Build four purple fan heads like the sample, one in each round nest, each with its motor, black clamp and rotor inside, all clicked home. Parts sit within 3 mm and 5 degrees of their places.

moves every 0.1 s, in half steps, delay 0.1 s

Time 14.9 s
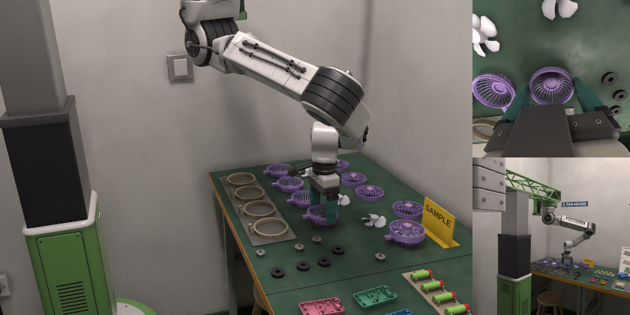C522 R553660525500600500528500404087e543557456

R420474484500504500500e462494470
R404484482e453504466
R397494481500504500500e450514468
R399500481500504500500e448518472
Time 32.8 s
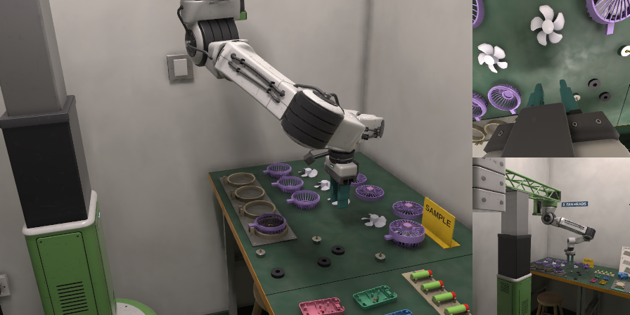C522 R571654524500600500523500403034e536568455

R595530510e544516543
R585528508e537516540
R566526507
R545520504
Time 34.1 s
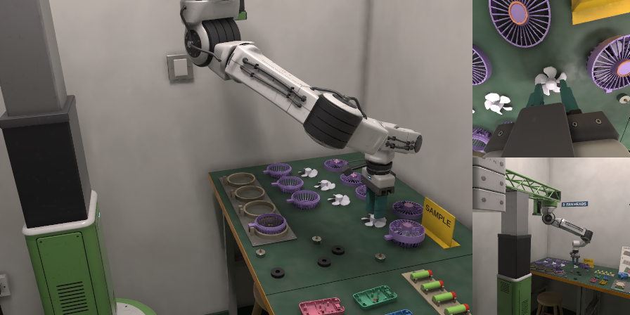C522 R592664527500600500523500403034e546573466

R500508500
R500504500
R500502500
hold
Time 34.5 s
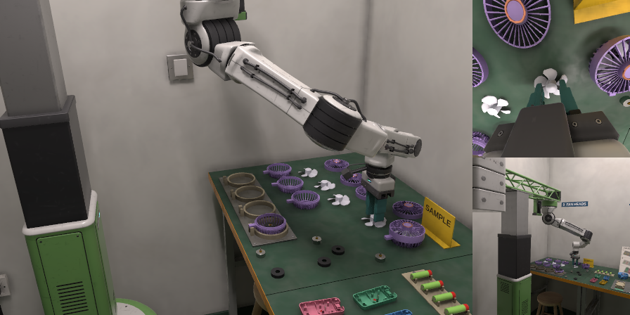C522 R592666527500600500523500403024e546574466

hold
hold
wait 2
R492484499
R480468500
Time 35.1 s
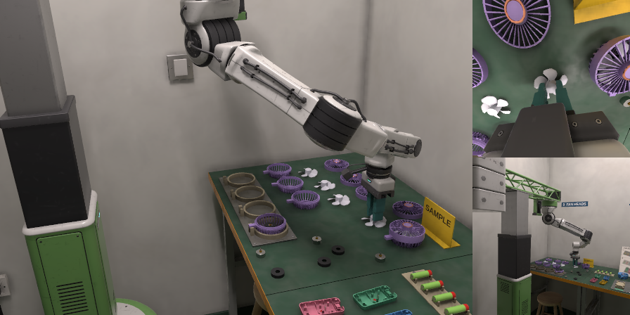C522 R592666527500600500523500403021e546574466

R459460495e478482469
R438462493e469482461
R417464490e460484456
R403470489
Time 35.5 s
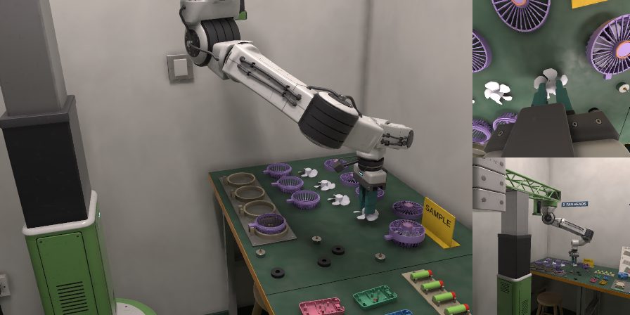C522 R582658526501600500523500403021e540570458

R394476488
R392482488e448490458
R392486488e447496465
R390490489e445498467
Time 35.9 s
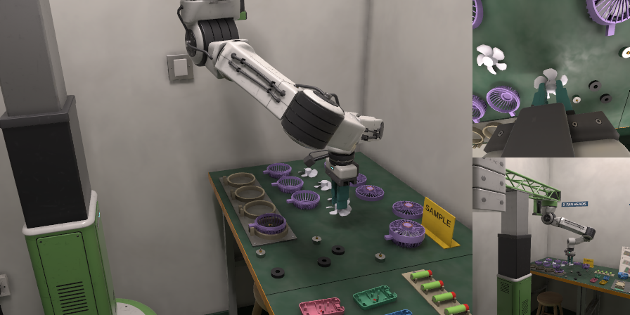C522 R563654524501600500523500403021e532567452

R392492488e446498471
R392494488e445500473
R392498488e443502475
R394502488e443502477
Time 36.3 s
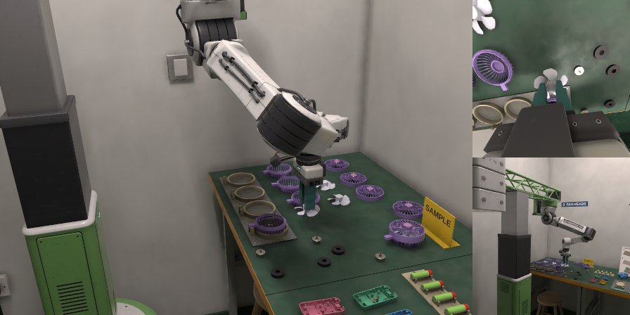C522 R537652521501600500523500403021e517567444

R407506492e448506483
R426510493e457508489
R451512496
R471514497
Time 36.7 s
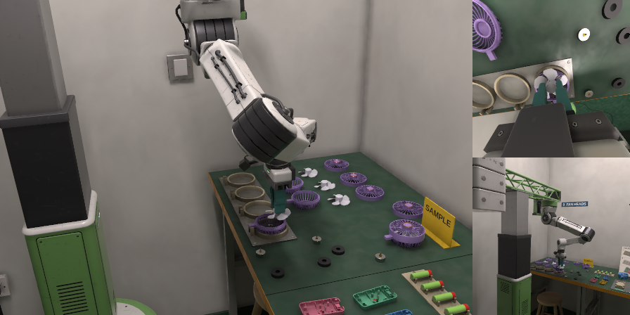C522 R521653519501600500523500403021e509568441

hold
R496504499
hold
hold
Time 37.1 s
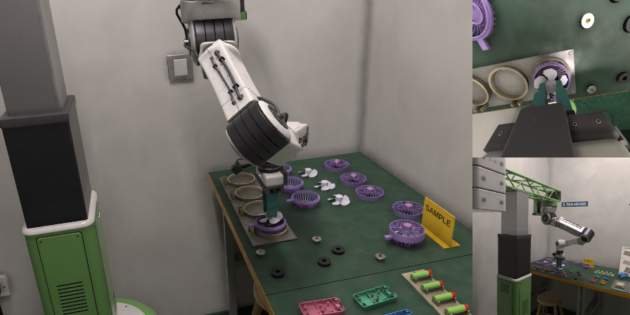C522 R517655519500600500523500403021e507569441

hold
R502510500
R502520500
R500522500
R500516500
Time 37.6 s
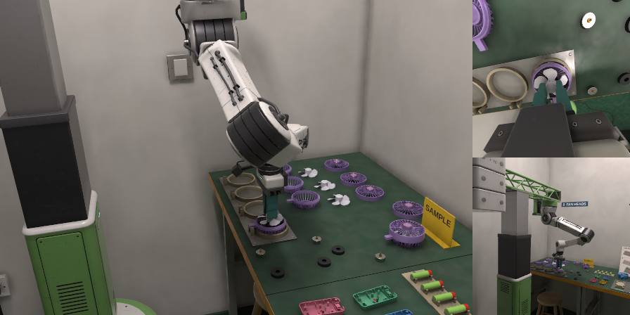C522 R517657519500600500523500403021e507570441

R500514500e492510501
R500516500
R500518500
R500524500
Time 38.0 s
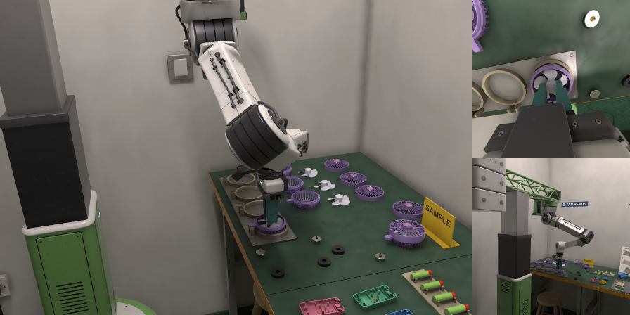C522 R517660519500600500523500403021e507572442

R500524500
hold
hold
R500512498
R500502498500500500510
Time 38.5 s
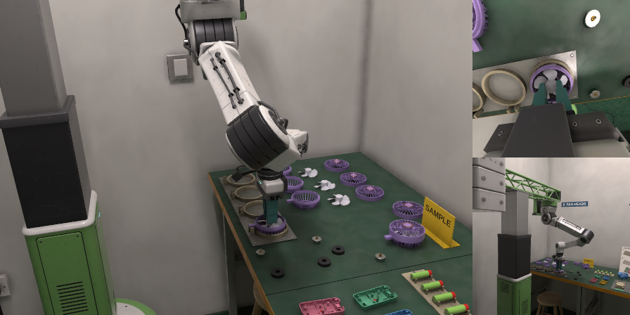C522 R517660519500600500524500403021e507572442

R500500500
R500500500
hold
hold
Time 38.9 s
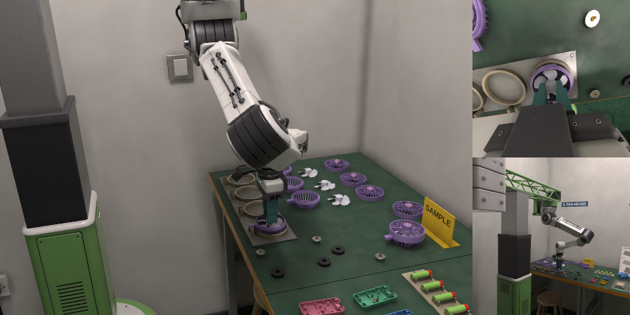C522 R517660519500600500524500403021e507571442

hold
hold
hold
R502482500e495494497
R510466500500500500506e501486496
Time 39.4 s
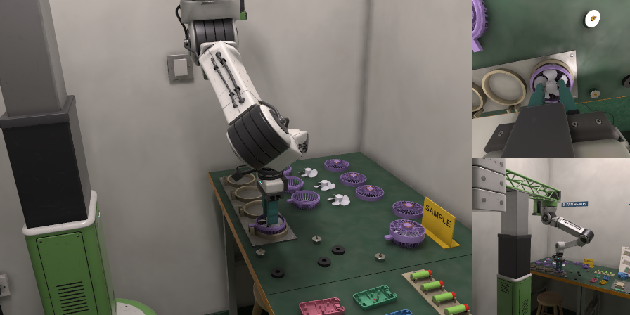C522 R517660519500600500524500403031e507571442

R532462507e520484500
R557468512e542488509
R582478516e556494517
R597486520e563498522
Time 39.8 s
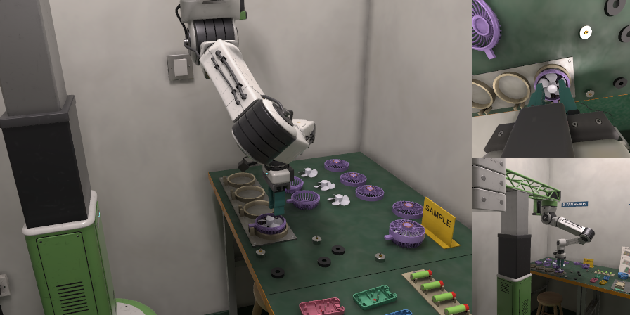C522 R526653520500600500524500403034e514568443

R603492521e562502528
R603498523e560504530
R603502521e559504534
R603504521e557504535
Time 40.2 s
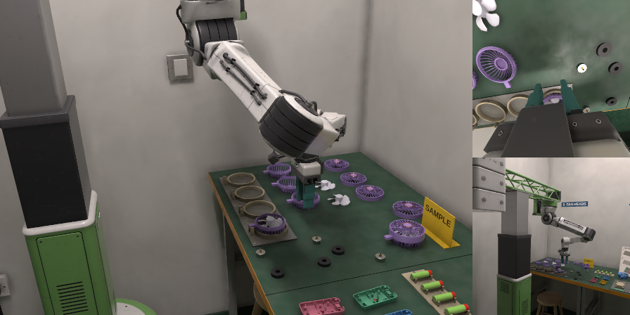C522 R544651524500600500524500403037e524569447

R603506521e555504537
R603508521e554504539
R603508521e552504542
R603510521e550506544
